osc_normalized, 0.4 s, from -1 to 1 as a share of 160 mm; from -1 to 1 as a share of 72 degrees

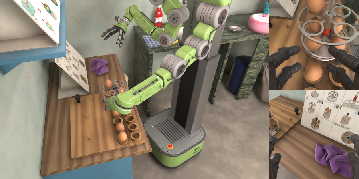R 359 -347 231, 81 21 -55, 25 -97 0, 126, tips 18 -74 147, 18 74 147, -18 74 147, -18 -74 147. L 576 83 106, -18 -75 -64, -97 23 0, 49, tips 18 32 146, 18 -33 146, -18 -32 146, -18 32 146. Base. Camera 930 852 884, -41 -65 -63, -84 54 -1

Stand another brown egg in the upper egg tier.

[0.002, 0.002, 0.000, 0.000, 0.000, 0.000, -1.00, 0.000, 0.000, 0.000, 0.000, 0.000, 0.000, 0.000, 0.000, 0.000, 0.000, 0.000, 0.000, 0.005, 0.002, -0.091, 0.000, 0.000, 0.000, 0.22, 0.000, 0.000, 0.000, 0.000, 0.000, 0.000, 0.000, 0.000, 0.000, 0.000, 0.000, 0.000, 0.000, 0.000, 0.000]
